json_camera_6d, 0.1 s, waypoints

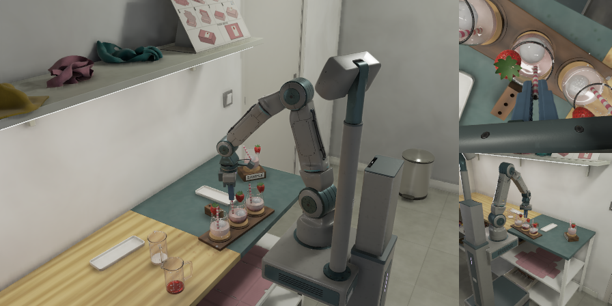R 9 175 1709, 7 90 42, -8 43 -90, 7. Base. Camera 1015, -2 -91 -42
{"arm": {"position": [0.009, 0.175, 1.709], "rotation": [0.995, -0.030, -0.099, -0.077, 0.427, -0.901], "gripper": 0.007}, "base": [0.000, 0.000, 0.000]}

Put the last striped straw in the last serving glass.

{"arm": {"position": [0.008, 0.175, 1.708], "rotation": [0.994, -0.030, -0.104, -0.080, 0.433, -0.898], "gripper": 0.030}, "base": [0.000, 0.000, -0.001]}
